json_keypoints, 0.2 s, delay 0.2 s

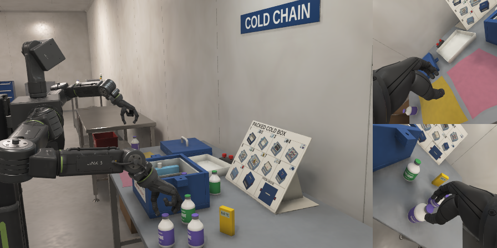R 395 -488 112, 0 0 -100, 100 0 0, 38, tips 13 14 104, 20 64 105, 5 65 105, -8 34 55, -18 32 50. L 446 293 259, 0 0 -100, -100 0 0, 34, tips 12 -16 104, 20 -62 105, 5 -63 105, -8 -34 55, -18 -33 50. Base. Camera 129 -1454 563, 33 93 -18, 94 -34 -4
{"right": {"points": [394.7, -488.2, 232.2, 365.9, -488.0, 112.1, 423.7, -487.9, 112.2], "thumb": [12.5, 14.1, 104.3], "index": [19.9, 64.3, 105.1], "middle": [4.9, 64.7, 105.4], "ring": [-8.3, 33.9, 55.0], "little": [-18.4, 32.4, 50.3]}, "left": {"points": [446.2, 293.4, 378.7, 418.9, 293.4, 258.8, 472.7, 293.3, 258.6], "thumb": [12.5, -16.2, 104.1], "index": [20.2, -62.5, 104.7], "middle": [5.3, -62.8, 104.9], "ring": [-8.0, -34.3, 55.3], "little": [-18.0, -33.0, 49.8]}, "base": [0.0, 0.0, 0.000]}

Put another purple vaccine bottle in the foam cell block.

{"right": {"points": [393.8, -488.3, 219.9, 364.9, -488.1, 99.9, 422.8, -488.0, 99.9], "thumb": [12.6, 13.9, 104.3], "index": [19.8, 64.3, 105.1], "middle": [4.9, 64.4, 104.6], "little": [-18.2, 32.4, 50.4]}, "left": {"points": [446.2, 293.5, 378.7, 418.7, 293.7, 258.8, 472.6, 293.5, 258.6], "thumb": [12.6, -16.4, 104.1], "index": [20.2, -62.3, 104.6], "middle": [5.3, -62.7, 104.9], "ring": [-8.0, -34.3, 55.4], "little": [-17.8, -33.0, 49.8]}}
